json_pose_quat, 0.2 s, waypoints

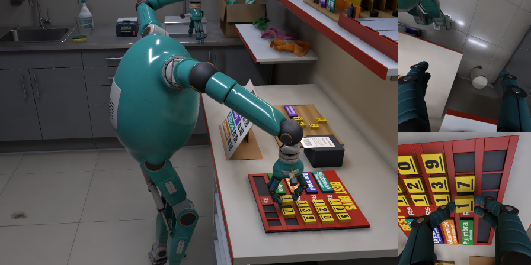R 194 -743 52, 9 6 -99, -97 25 -7, 32, tips 0 -25 145, 12 24 146, -12 24 146. L 268 365 272, -1 0 -100, -3 100 0, 126, tips 0 75 145, 12 -74 147, -12 -74 147. Base. Camera -396 -1658 822, 28 84 -46, 95 -32 -1
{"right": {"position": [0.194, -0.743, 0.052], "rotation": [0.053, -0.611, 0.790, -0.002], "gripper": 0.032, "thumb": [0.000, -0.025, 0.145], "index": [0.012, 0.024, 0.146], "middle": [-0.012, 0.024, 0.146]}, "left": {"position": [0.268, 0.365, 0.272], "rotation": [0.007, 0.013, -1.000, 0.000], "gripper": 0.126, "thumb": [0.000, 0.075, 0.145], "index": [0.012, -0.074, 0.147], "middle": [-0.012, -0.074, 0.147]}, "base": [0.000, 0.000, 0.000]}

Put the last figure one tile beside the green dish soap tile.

{"right": {"position": [0.194, -0.745, 0.044], "rotation": [0.049, -0.611, 0.790, -0.003], "gripper": 0.017, "thumb": [0.000, -0.016, 0.143], "index": [0.012, 0.018, 0.145], "middle": [-0.012, 0.018, 0.145]}, "left": {"position": [0.269, 0.365, 0.272], "rotation": [0.006, 0.014, -1.000, -0.001]}, "base": [-0.001, 0.000, 0.000]}
